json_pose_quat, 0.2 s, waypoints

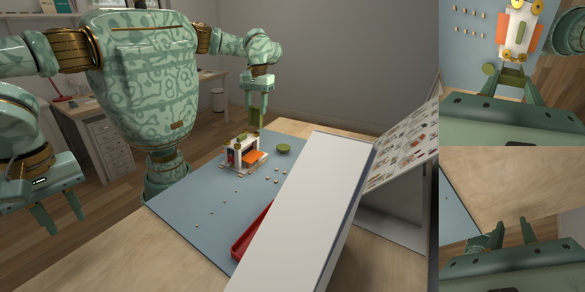R 368 -427 159, 0 0 -100, -9 -100 0, 34. L 386 184 194, 0 0 -100, -100 0 0, 49. Base. Camera 777 -423 450, -61 63 -49, 74 67 -7
{"right": {"position": [0.368, -0.427, 0.159], "rotation": [0.001, -0.999, 0.043, -0.001], "gripper": 0.034}, "left": {"position": [0.386, 0.184, 0.194], "rotation": [0.001, -0.706, 0.708, -0.001], "gripper": 0.049}, "base": [0.000, 0.000, 0.000]}

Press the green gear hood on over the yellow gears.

{"right": {"rotation": [-0.002, -0.999, 0.042, -0.003]}, "left": {"position": [0.386, 0.183, 0.173], "rotation": [0.002, -0.712, 0.702, -0.001], "gripper": 0.039}}
